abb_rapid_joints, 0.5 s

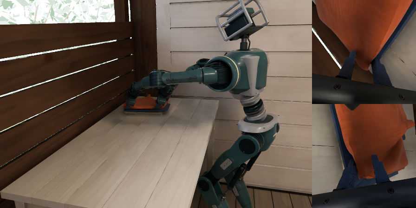R joints 86 -20 -111 57 -126 83 45, 555 110 866, 64 -27 -72, 43 -64 63, 32. L joints 86 35 -107 63 -97 26 -100, 716 227 866, 67 -24 -70, -44 64 -63, 32. Torso joints 358. Base. Camera -568 1464 1395, 62 -73 -29, -77 -64 -3
T_ROB_R: MoveAbsJ [86.0,-20.0,-110.9,56.7,-126.2,83.2,44.5], vmax, fine, tool0;
T_ROB_R: g_MoveTo 31.8;
T_ROB_L: MoveAbsJ [85.8,34.7,-107.2,62.7,-97.2,26.3,-99.6], vmax, fine, tool0;
T_ROB_L: g_MoveTo 32.5;
Set_torso [357.9];
Set_base [0.0,0.0,0.0];

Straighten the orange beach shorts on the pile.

T_ROB_R: MoveAbsJ [89.2,-15.4,-105.0,66.1,-123.2,83.2,47.6], vmax, fine, tool0;
T_ROB_R: g_MoveTo 41.4;
T_ROB_L: MoveAbsJ [89.9,41.3,-108.2,72.3,-100.0,29.9,-96.4], vmax, fine, tool0;
T_ROB_L: g_MoveTo 40.9;
Set_base [0.0,-0.1,0.0];
